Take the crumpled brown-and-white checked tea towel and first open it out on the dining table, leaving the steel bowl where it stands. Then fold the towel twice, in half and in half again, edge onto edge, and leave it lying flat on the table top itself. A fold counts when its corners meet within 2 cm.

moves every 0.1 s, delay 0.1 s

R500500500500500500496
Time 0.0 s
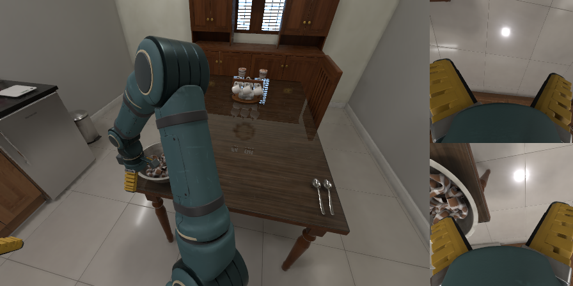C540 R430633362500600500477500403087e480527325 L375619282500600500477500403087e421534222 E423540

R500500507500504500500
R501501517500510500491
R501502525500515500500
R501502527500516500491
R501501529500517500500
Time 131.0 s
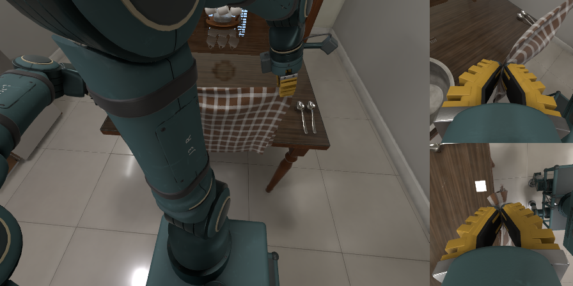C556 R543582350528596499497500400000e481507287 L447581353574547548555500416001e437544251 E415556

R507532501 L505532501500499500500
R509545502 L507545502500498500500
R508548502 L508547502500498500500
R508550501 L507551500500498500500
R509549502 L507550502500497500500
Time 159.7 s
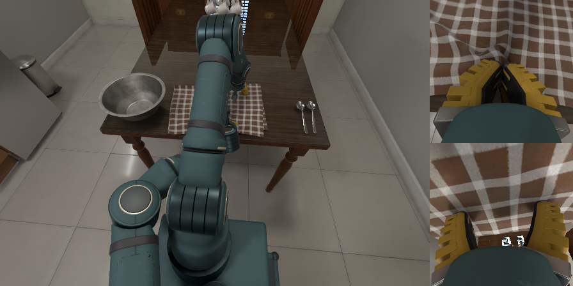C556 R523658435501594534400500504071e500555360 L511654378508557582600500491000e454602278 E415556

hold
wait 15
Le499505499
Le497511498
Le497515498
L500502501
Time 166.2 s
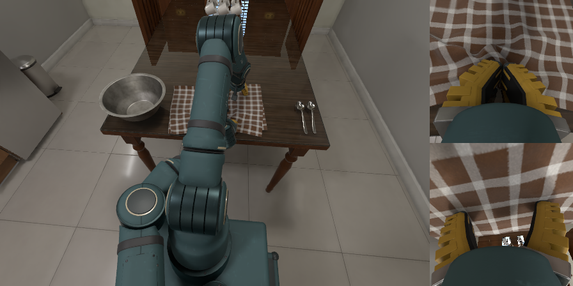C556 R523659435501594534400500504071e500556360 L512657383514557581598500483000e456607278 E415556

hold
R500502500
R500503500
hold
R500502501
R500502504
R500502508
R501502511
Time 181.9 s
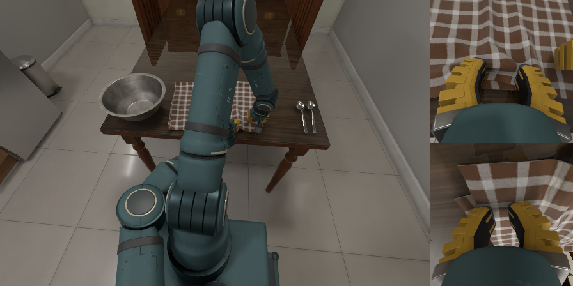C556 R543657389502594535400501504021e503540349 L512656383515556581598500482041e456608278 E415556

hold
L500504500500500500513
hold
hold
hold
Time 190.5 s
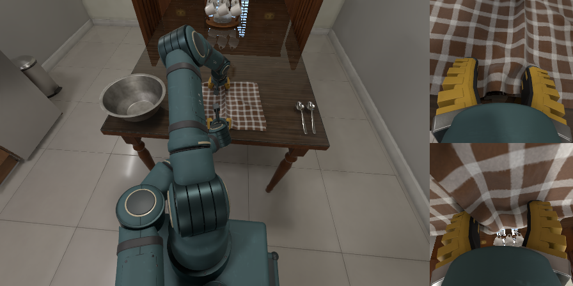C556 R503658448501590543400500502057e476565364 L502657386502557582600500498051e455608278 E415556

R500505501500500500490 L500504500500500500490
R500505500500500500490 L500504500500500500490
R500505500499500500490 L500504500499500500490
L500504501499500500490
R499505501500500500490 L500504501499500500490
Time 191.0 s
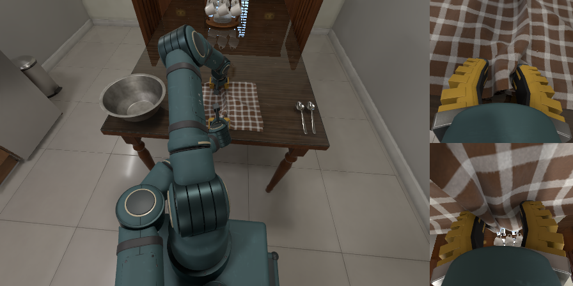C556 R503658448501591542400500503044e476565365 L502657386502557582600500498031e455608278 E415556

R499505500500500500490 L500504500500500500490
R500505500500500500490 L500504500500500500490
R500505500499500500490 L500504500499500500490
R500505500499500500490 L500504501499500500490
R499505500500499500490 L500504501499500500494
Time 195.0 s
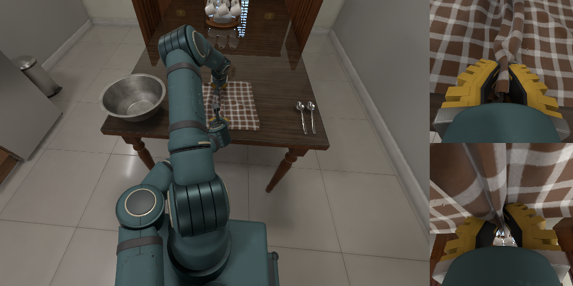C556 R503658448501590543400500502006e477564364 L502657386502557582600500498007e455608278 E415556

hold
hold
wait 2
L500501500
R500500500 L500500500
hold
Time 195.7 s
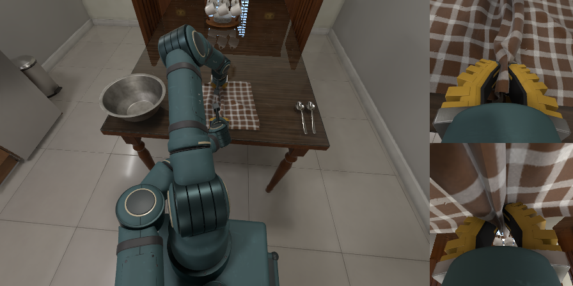C556 R503658448501591542400500502005e477564364 L502657386502557582600500498006e455608278 E415556

hold
hold
R500501501500500500503 L500501500500500500503
hold
R500501500500500500495 L500501500500500500495
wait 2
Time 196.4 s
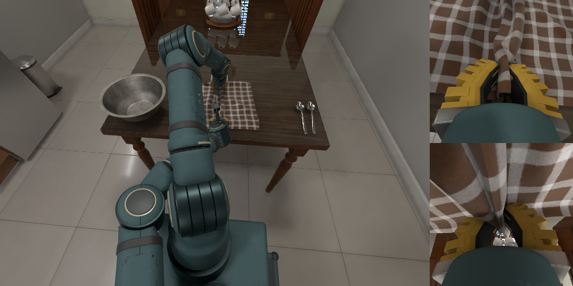C556 R503658448501591542400500502007e477564364 L502657386502557582600500498008e455608278 E415556

hold
hold
hold
hold
hold
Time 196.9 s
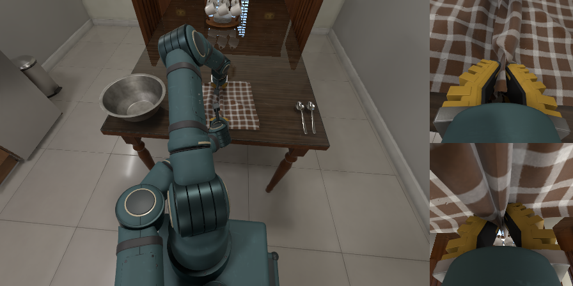C556 R503658448501591542400500502003e477564364 L502657386502557582600500498002e455608278 E415556

R502490500500501500500 L500489500499502500500
R504478499 L501477499499503500500
R505467497500502500500 L502467497500505500500e492471500
R507462497500502500500 L503464496501507500500
R508460497500503500500 L502460497503508500500e488465495
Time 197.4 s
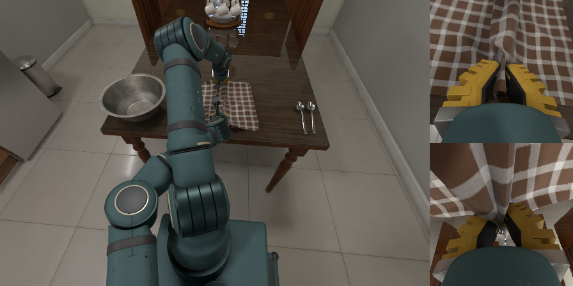C556 R505646447502591542400500504002e476557360 L502645385508557582600500491002e452597277 E415556

R510462495499503500500 L503462496504509499500e486472493
R510462494499503500500 L503461495504510499500e484481493
R510461494500503500500 L503462495504510499500e484485492
R509461495500503500500 L503461495504510499500e485486492
R511462495500503500500 L504462495504510499500e486490492
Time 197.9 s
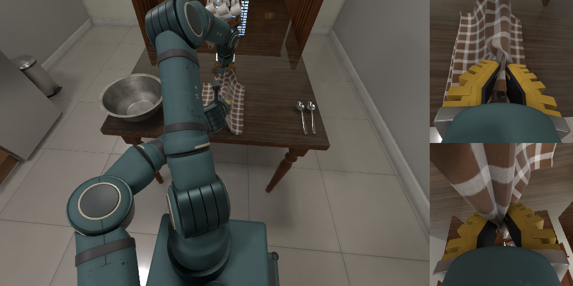C556 R511625444504591542400500510002e476546354 L504624382523550583597499474002e444586274 E415556

R510461495500503500500 L504461495505510498500e486495493
R510462494500503500500 L504462495505510498500e488500495
R509464495500503500500 L503464495504510499500e488504494
R508470495500503500500 L503470496503508499500e492504496
R505482498 L501483498502505499500
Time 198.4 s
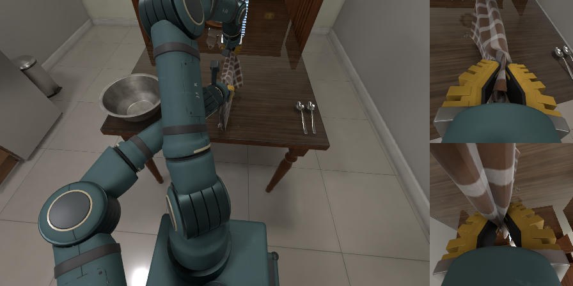C556 R516605441507591541401500515002e478537348 L506605380538543581591499458002e438586271 E415556

L500494499
hold
hold
hold
hold
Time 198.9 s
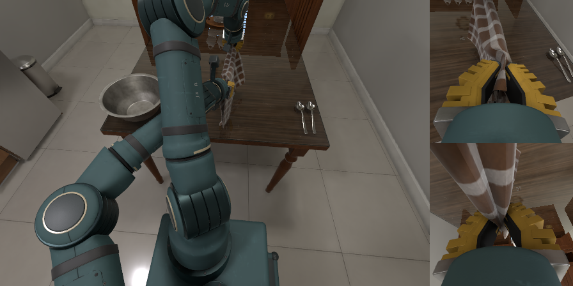C556 R516604441507591541401500516002e478537347 L506603379540543581590499456002e438585271 E415556

hold
hold
hold
hold
hold
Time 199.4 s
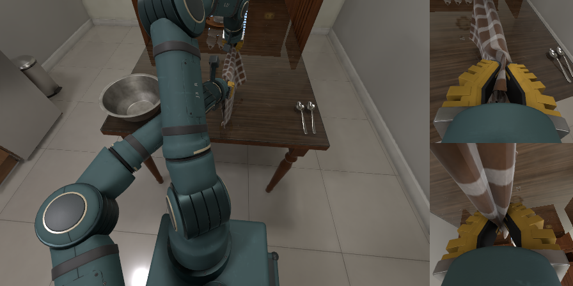C556 R516604441507591541401500516002e478537347 L506603379540543581590499456002e438585271 E415556

hold
hold
hold
hold
hold
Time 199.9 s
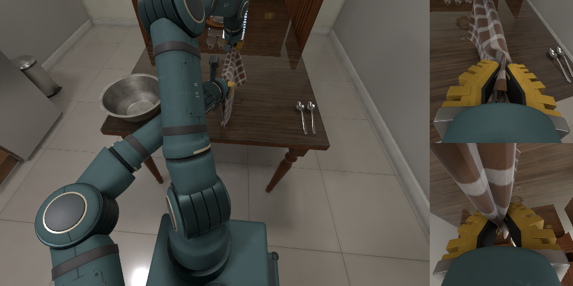C556 R516604441507591541401500516002e478537347 L506603379540543581590499456002e438586271 E415556

hold
hold
hold
hold
hold
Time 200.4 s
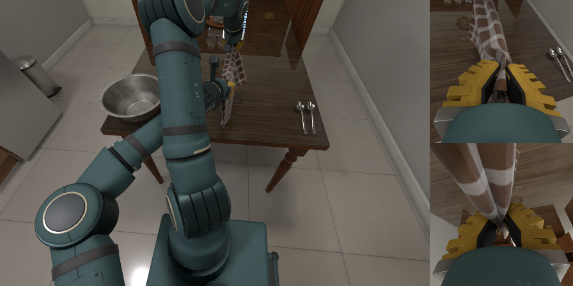C556 R516604441507591541401500516002e478537347 L506603379540543581590499456002e438585271 E415556

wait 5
R491512501 L492512501499497501500
R482524502 L482523503498494502500
R474527504 L474526504497493502500e492512497
R470523505 L470522505496493501500e492511497
R470516504 L470515504497494501500e491507495
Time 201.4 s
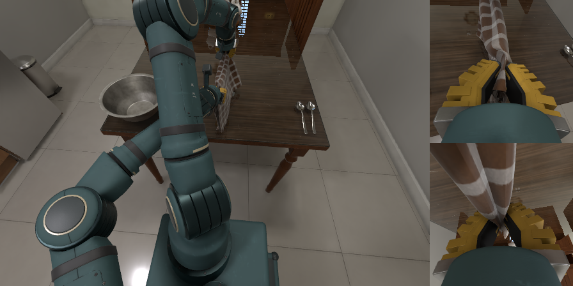C556 R506614443507591541401500516002e473540349 L496613381531547583594500465002e435589270 E415556

R471513504 L471513504498495501500
R471516504 L469517504498495501500
R470521504 L470521504497496501500
R469525505 L470525504497496501500e495500497
R472526505 L472526504498496501500
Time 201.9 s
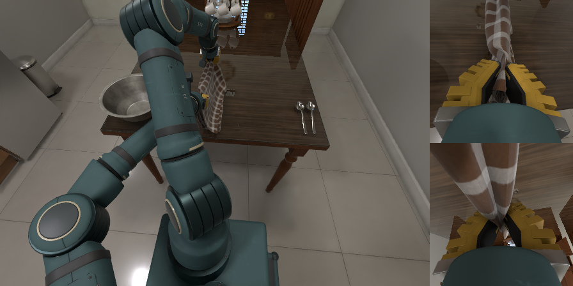C556 R492622445507591541401500516002e467543350 L482622383524551583596500472002e431592268 E415556

R474528504 L474527504498496501500
R475529503 L475529504498496500500e499506500
R477531503 L476531503498496500500e500506501
R479532503 L478532503499497501500
R480533503 L480534502498497501500e503510503
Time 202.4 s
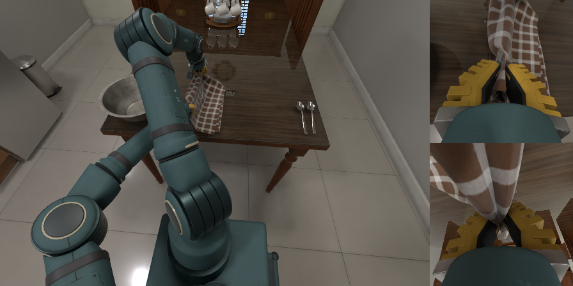C556 R477640447507591541401500516002e458555355 L467639386517554582598500479002e430596268 E415556

R480534503 L480533503498497500500e504508503
R480531503 L481529503499497500500e505507503
R478528503 L479528503499497501500e506506503
R476521504 L476522503
R477515503 L477516503
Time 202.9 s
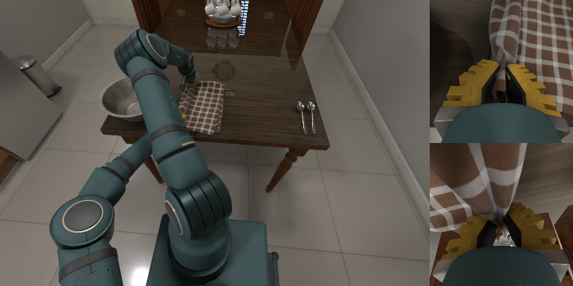C556 R466655449507591541401500516002e451567357 L456654387513556582599500484002e433599269 E415556

R485509502 L484510501
L495505501
hold
hold
R498502500500500500513 L498500501499500500510
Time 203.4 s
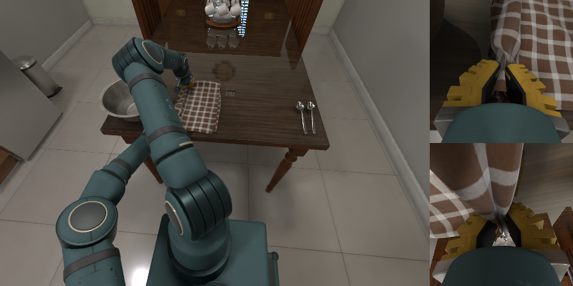C556 R462657450507591542401500516003e449569358 L452656388513556582599500484002e433602269 E415556

R496501500500500501527 L498499501499500500519
R495500501 L497499500500500500500
R495499501499500500540 L497499500501500500528
R495498500 L496499501
R495496501500500500500 L497498499500500500517
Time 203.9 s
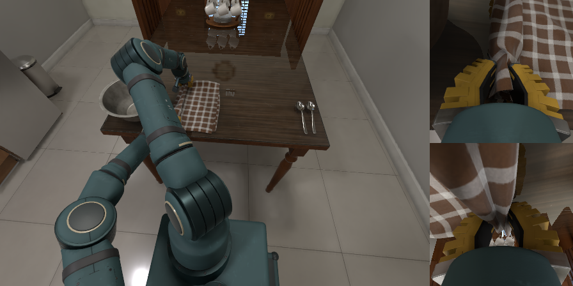C556 R460656450507591541401500516028e448569357 L451656388513556582599500484025e432602269 E415556

R494490506 L498495492
R494483511 L498492483
R503471515 L500490476
R516463514e509492502 L505489472500500500506
R533472501499500500500e514482500 L520486476500501500500
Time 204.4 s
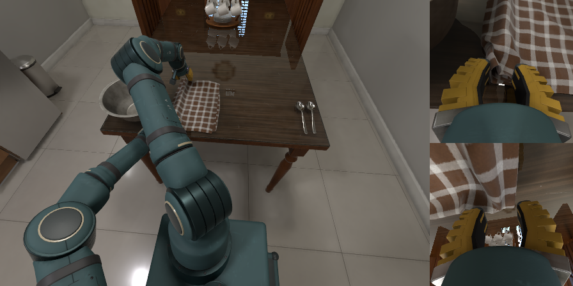C556 R461645455507591541401500516041e450568357 L450652379513556582599501484039e423595262 E415556

R542489485 L534484483500502499507
R549500476498500501500 L545484489e501498501
R549503472 L548486494499501500506e508500506
R547504471498500500500 L550491499e517503514
R546505472 L552497503500500500506e523504517
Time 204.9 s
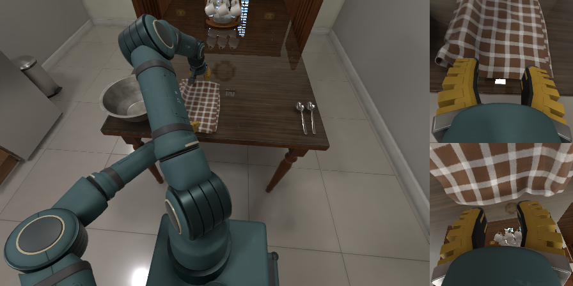C556 R483643445506592539401500516041e459556356 L470645373515556581598500482055e422595262 E415556

R542504475498500500500 L551503508499499500500e530507521
R536503478 L549508511499498500504e535508523
R521501488 L543509512499497500500e538499521
L536511510e535498518
R500501500 L520505507500499500500e521498510
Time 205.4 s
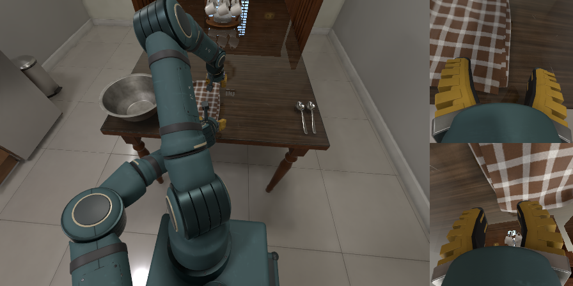C556 R500644434506593537401500515041e470547354 L497648378512558581599500485067e442596274 E415556

L506501502
hold
hold
R499504501499501500490 L501503503500500500484
R498507502499500500481 L502505504500500499470e507498503
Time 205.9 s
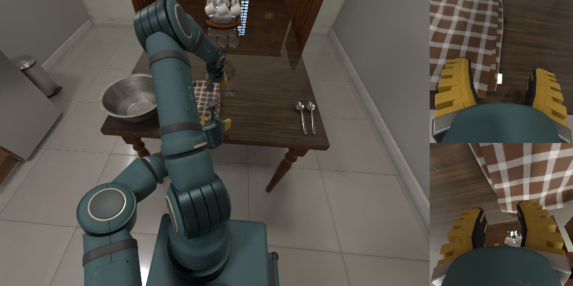C556 R500645434506593537401500516041e470548355 L499649379512558581599500486067e444597275 E415556

R498510503500500500500 L503506505500500498500e507500503
R499509502501500500480 L503505505500500498460
R499509501 L503506505500500498478
R498509502500500500492 L503505505500500498483e507502502
R498509502 L503505505500500497500e507500503
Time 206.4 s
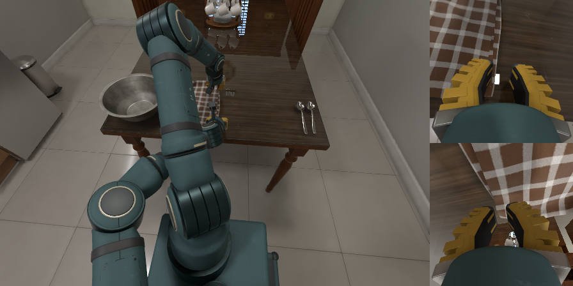C556 R499649435506593537401500516012e470551356 L500651381514557581599497486021e447597276 E415556

R498509502500500500492 L502506505500500498488
R499510501 L502507504500500498500
R499511501 L502508503e506502502
R500511501 L501510502e506500501
R500511500 L500510502e507502503
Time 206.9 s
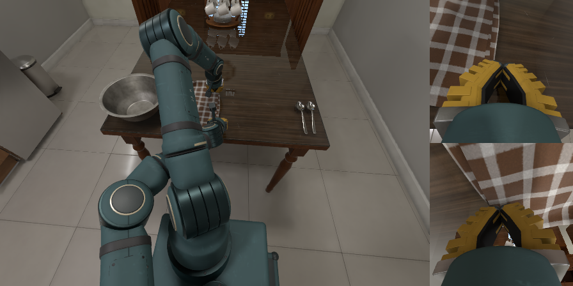C556 R498655436506593537401500516000e470555359 L501656383515557581599493486000e451598277 E415556

R500507500 L501507501
hold
L500503500499500500500
hold
hold
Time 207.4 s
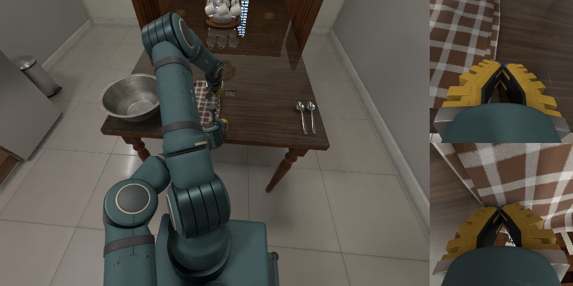C556 R498657436506593537401500516000e470556359 L502657384515557581599493486000e452599278 E415556

hold
R500503500
R500505500
R500505500
R500504500
hold
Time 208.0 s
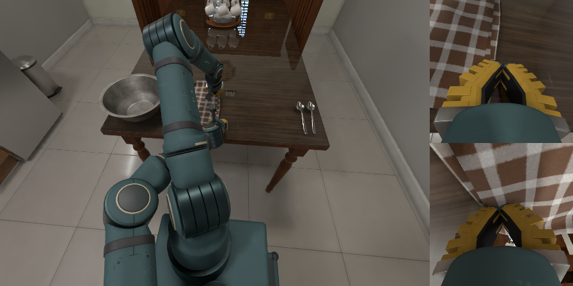C556 R498658436506593537401500516000e471557360 L502657384515557581599493486000e452599278 E415556

R500503501
R500503502
R500503504
R501503505
R501503505
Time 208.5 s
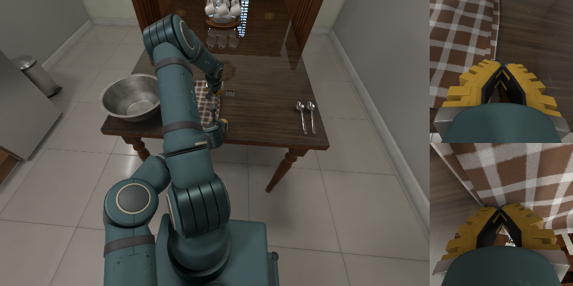C556 R498658437506593537401500516000e471557360 L502657384515557581599493486000e452599278 E415556

R501503505
R500502504
R500502503
hold
hold
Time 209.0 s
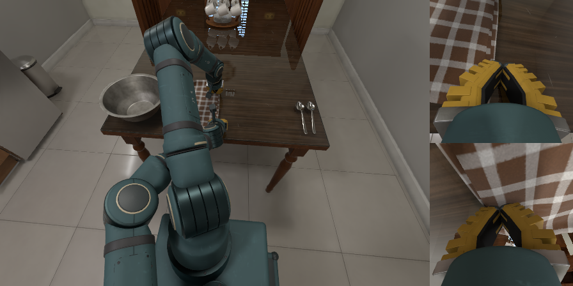C556 R499658439506593537401500516000e471559361 L502657384515557581599493486000e452599278 E415556

hold
R500503502
R500503503
R500503504
R501503505
R501503506
R501503506
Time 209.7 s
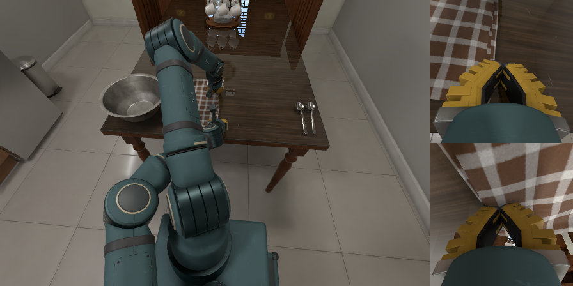C556 R499658440506593537401500516000e471560361 L502657384515557581599493486000e452599278 E415556

R501502506
R501503505
R500503504
hold
R500503502
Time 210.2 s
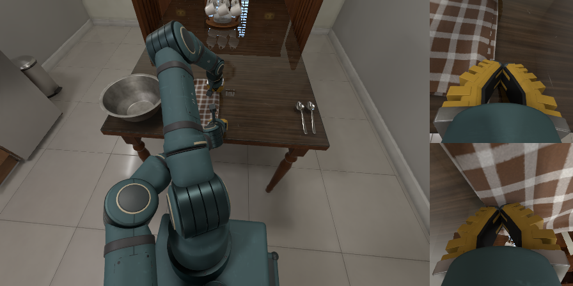C556 R499658442506593537401500516000e471562362 L502657384515557581599493486000e452599278 E415556

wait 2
R500497501
R500491501500500500510 L500502499499500500510
R500484501500500500507 L500495499500500500507
R500480499500500500522 L499488498500500500524
R501478495 L497485496500500501500
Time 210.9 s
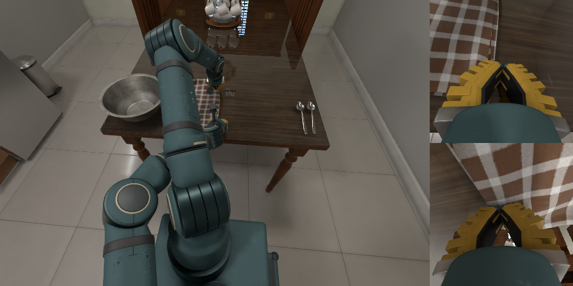C556 R499653442506593537401500516012e470558360 L502656383515557581599494486000e452597277 E415556

R503477493500500499531 L495487494500500502540
R503478492 L495489493500500503538
R502477492500500500528 L495489494500500503539
R502477491 L495490493500500503500
R502479491 L495491493500500503500
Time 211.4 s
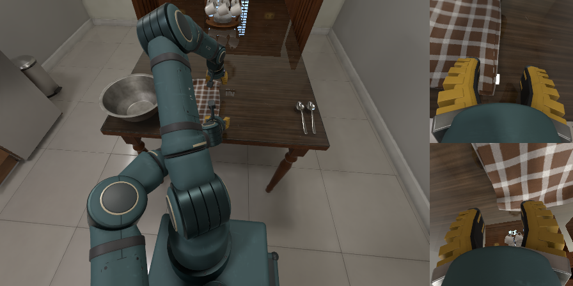C556 R500641439506593537401500516062e470548355 L499649380513557581599498486067e448590276 E415556

R502487495 L497494496
L499498499
hold
hold
R513501505500500500510
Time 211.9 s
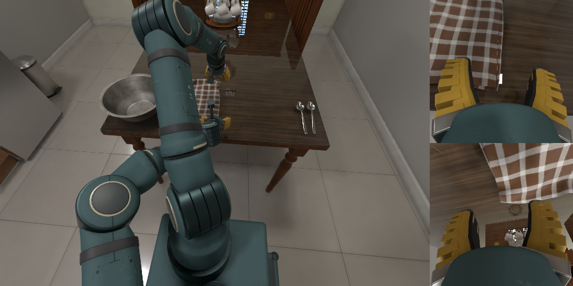C556 R501637437506593537401500516062e471546353 L498647379512558581599500486068e447588275 E415556

R527502510500500500522
R538505515500498500500
R542506516500496500525 L501500500
R545508515500492500500
R543510514500489500500
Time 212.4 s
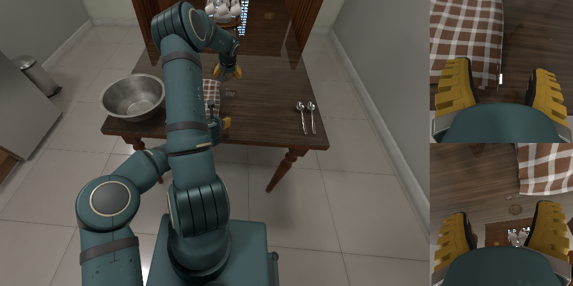C556 R515638442505593537401501513083e479552358 L498647379512558581599500486068e447588275 E415556

R538510512501488500500e530523512
R532509509501489500500
R517505505
R507501502500498500500 L499500500
hold
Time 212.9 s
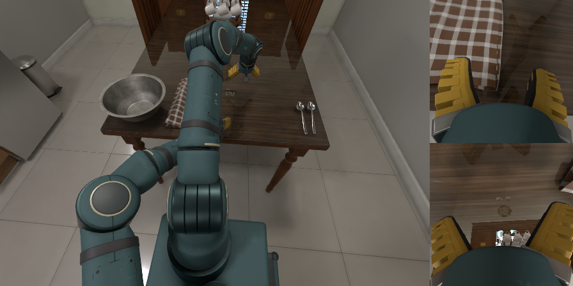C556 R533643448498593537400500495087e493563364 L498647379512558581599500486068e447588275 E415556

hold
R496502502503494501500
R493504504506488503500
R492506505507485504500
R492507506507485504500 L501500500
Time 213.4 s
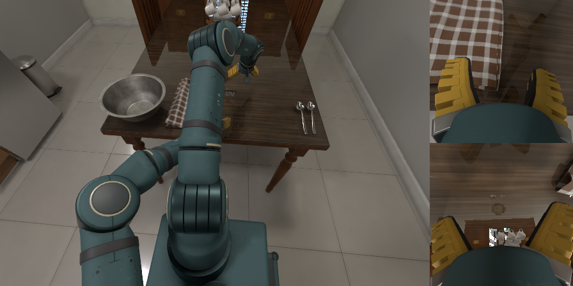C556 R532644449493591541401499486087e496562363 L498647379512558581599500486068e447588275 E415556

R491507506507484504500
R491506506507484504500
R491506506507484503500
R491506506508484503500 L500499498500500500505
R491506506508484504500 L500491490502500500500
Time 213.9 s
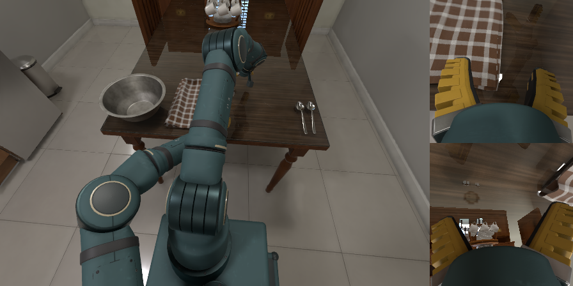C556 R527647452475584547409496458087e504565364 L498647379512558581599500486068e447588275 E415556

R492506505507484504500 L501482480504500500514e478496490
R491506505507484504500 L501475471506500499500
R491506506507485504500 L502472468506500499500
R495504504505490503500 L502481479504500499500e479503489
L501493492e486522495
